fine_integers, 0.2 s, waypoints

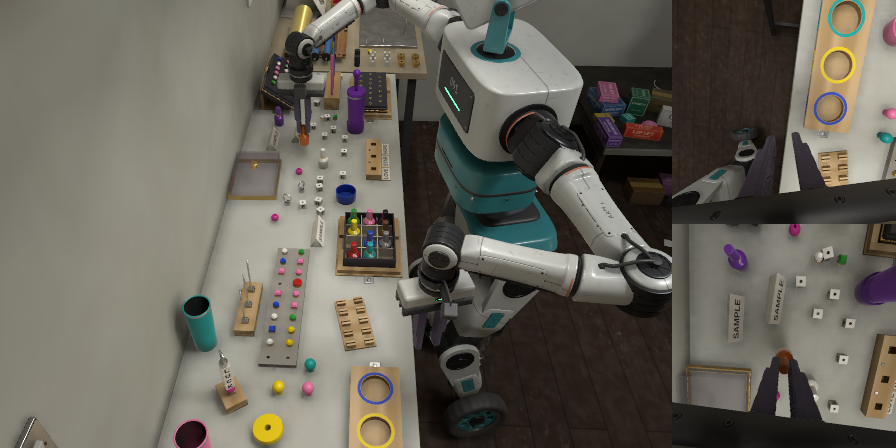R 437 -391 95, 0 0 -100, -97 25 0, 14. L 299 419 123, 0 0 -100, 100 5 0, 25. Base. Camera 578 1018 1029, -12 -72 -69, -99 17 0
43660,-39076,9493,-19180,24844,53,1397,29932,41897,12327,-21611,-22765,31,2504,0,0,0

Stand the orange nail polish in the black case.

43208,-36035,13120,-19248,24803,71,5,29946,41905,12321,-21614,-22765,30,2504,-1,2,1
